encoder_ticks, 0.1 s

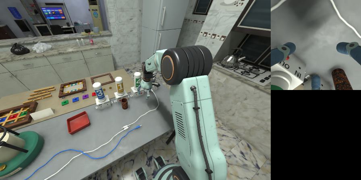R joints 14 26 90 3 55 -123, 501 -129 131, 0 0 -100, -30 95 0, 79, tips 0 -47 146, 41 24 147, -41 24 147. Torso joints 225. Base. Camera 50 175 678, 66 -31 -68, -42 -91 0
2208,2340,3074,2078,2668,648,79,0,-47,146,41,24,147,-41,24,147,225,0,0,2048

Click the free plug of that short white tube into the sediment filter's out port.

2140,2334,3074,2067,2674,675,79,0,-48,147,41,24,147,-41,24,147,225,0,0,2048
